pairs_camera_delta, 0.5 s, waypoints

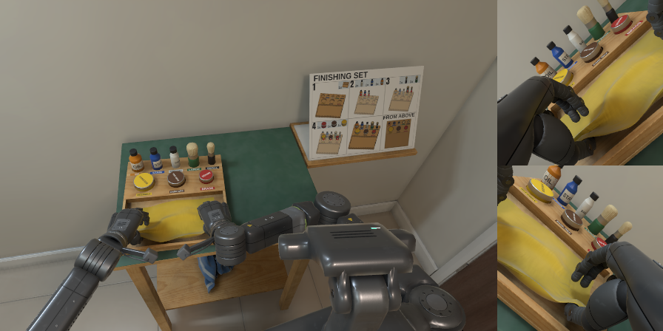R -118 168 918, -16 41 90, -32 -88 34, 29, tips 15 25 124, 24 69 125, 6 69 125, -10 40 66, -21 39 59. L -300 182 892, -3 40 92, -7 92 -40, 29, tips 15 -25 124, 23 -69 125, 6 -69 126, -10 -40 64, -22 -39 59. Base. Camera 842, 5 -66 -75

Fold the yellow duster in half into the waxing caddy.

R: position x=+2 y=-7 z=-22 rotation rx=-1.1 ry=+0.2 rz=-0.2 grip=-1 thumb thumb_x=+0 thumb_y=+0 thumb_z=+0 index index_x=+0 index_y=+0 index_z=+0 middle middle_x=+1 middle_y=+0 middle_z=+0 ring ring_x=+0 ring_y=+0 ring_z=+0 little little_x=+0 little_y=+0 little_z=+0 | L: position x=+2 y=-8 z=-22 rotation rx=-1.1 ry=-0.1 rz=+0.1 grip=+1 thumb thumb_x=+0 thumb_y=+1 thumb_z=+0 index index_x=+0 index_y=+1 index_z=+0 middle middle_x=+0 middle_y=+0 middle_z=+0 ring ring_x=+0 ring_y=+0 ring_z=+2 little little_x=+1 little_y=+0 little_z=+0 | base forward=+0 left=+0 turn_left=+0.0
